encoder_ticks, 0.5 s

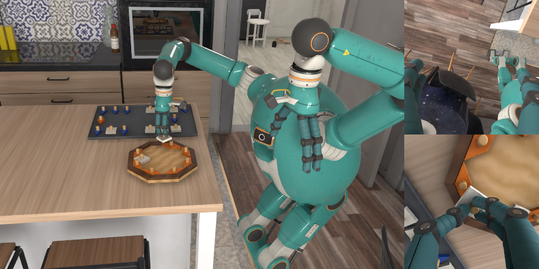R joints 125 69 -81 109 108 -86 7, 476 -145 84, 2 5 -100, 49 87 5, 3, tips 0 -10 146, 12 9 146, -12 11 147. L joints 46 141 -2 88 140 -110 100, 336 425 321, 0 0 -100, 0 -100 0, 126, tips 0 75 145, 12 -74 147, -12 -74 147. Torso joints 395. Base. Camera 752 968 702, -31 -82 -48, -94 34 3
3466,2832,1123,3286,3277,1065,2123,3,0,-10,146,12,9,146,-12,11,147,2576,3654,2023,3053,3635,802,3188,126,0,75,145,12,-74,147,-12,-74,147,395,0,0,2048

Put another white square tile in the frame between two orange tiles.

3506,2626,1084,3062,3268,1069,2349,0,0,-7,144,12,8,146,-12,7,146,2578,3655,2023,3050,3636,800,3187,126,0,75,145,12,-74,147,-12,-74,147,394,0,0,2048
